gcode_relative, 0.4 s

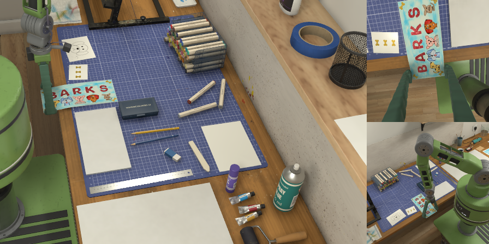R 333 -232 12, 0 0 -100, -100 -1 0, 119. Camera -1093 -233 1306, 66 -24 -71, -27 -96 8

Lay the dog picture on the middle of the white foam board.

G91 G1 X0.2 Y-0.2 Z34.0 A0.0 B0.0 C0.0 S109.7
